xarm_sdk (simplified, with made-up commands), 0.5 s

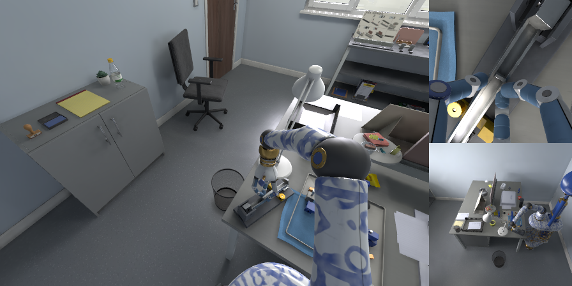R 441 215 60, -34 -21 -92, 35 88 -33, 12, tips 0 -26 146, 5 7 142, -5 6 147. Base. Head 31 46. Camera 9 193 764, 59 36 -72, 52 -85 0
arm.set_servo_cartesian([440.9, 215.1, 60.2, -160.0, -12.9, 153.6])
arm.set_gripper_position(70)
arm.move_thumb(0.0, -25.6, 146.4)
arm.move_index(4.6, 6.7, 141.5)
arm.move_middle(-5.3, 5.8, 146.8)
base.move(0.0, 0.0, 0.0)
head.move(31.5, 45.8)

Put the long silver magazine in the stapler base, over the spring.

arm.set_servo_cartesian([437.0, 217.1, 59.1, -160.0, -12.9, 153.6])
arm.set_gripper_position(3)
arm.move_thumb(1.0, -2.8, 135.5)
arm.move_index(-7.4, -4.0, 131.7)
arm.move_middle(12.7, -13.3, 129.8)
